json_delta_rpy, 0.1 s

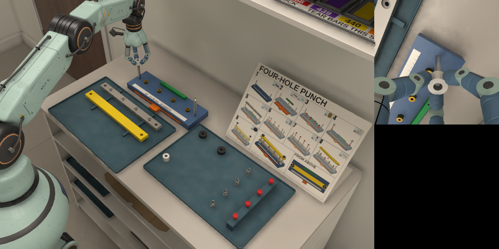R 650 242 129, -1 0 -100, 100 1 -1, 17, tips 0 -15 146, 15 8 146, -15 9 146. Base. Camera -131 -816 1125, 49 48 -73, 70 -71 0

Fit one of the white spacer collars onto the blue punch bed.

{"arm": {"position": {"x": 0.0, "y": 0.0, "z": -2.4}, "grip": 0.02}}
